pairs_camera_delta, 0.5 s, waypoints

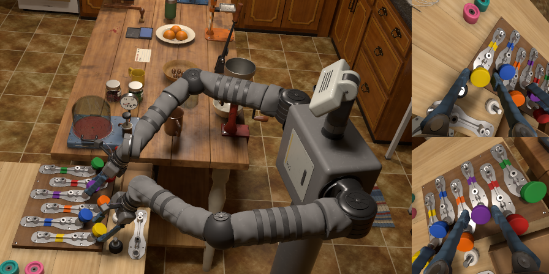R -412 179 1782, -64 59 49, 19 -50 84, 56. L -355 311 1637, -64 59 49, -36 -80 49, 55. Camera 1346, 9 -76 -65

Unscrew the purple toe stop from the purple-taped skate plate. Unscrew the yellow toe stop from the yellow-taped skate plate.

R: position x=-1 y=+0 z=+1 rotation rx=-49.1 ry=+45.4 rz=+38.0 | L: position x=+0 y=+0 z=+0 rotation rx=-49.1 ry=+45.0 rz=+37.9
